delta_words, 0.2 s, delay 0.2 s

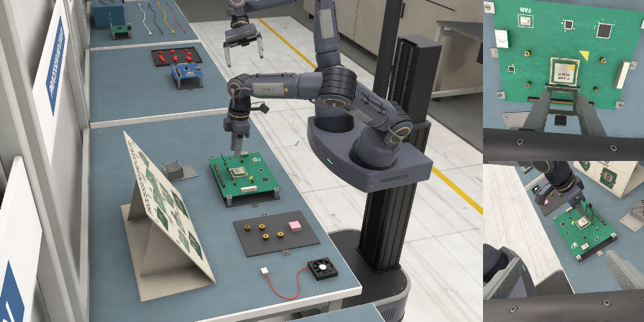R 13 563 1628, 12 65 -75, -94 31 12, 110. L -17 779 1354, -8 100 -2, 27 0 -96, 35. Base. Camera 908, 0 52 86, 100 0 0

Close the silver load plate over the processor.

R left 1 L left 60 up 12 near 17 tipnear 3 tipleft 9 close 35 B500500500
